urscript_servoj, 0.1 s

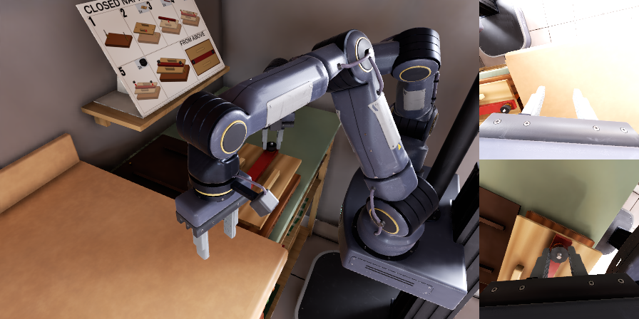R joints -77 61 -69 88 38 73 67, 424 44 129, 0 0 -100, -87 -49 0, 31. L joints -26 37 -108 78 -148 -90 -90, 341 511 251, 1 0 -100, 30 95 0, 50. Torso joints 438. Base. Camera 161 797 680, 35 -71 -61, -89 -45 1
servoj([-1.3494, 1.0616, -1.1975, 1.5415, 0.6547, 1.2790, 1.1634]) # right
rq_move(183) # right
servoj([-0.4451, 0.6476, -1.8764, 1.3699, -2.5836, -1.5768, -1.5731]) # left
rq_move(140) # left
set_torso([0.438])
set_base([0.000, 0.000, 0.0000])

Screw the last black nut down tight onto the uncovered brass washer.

servoj([-1.3750, 1.1231, -1.2783, 1.5428, 0.7329, 1.3202, 1.5255]) # right
rq_move(194) # right
set_base([0.000, 0.000, -0.0001])
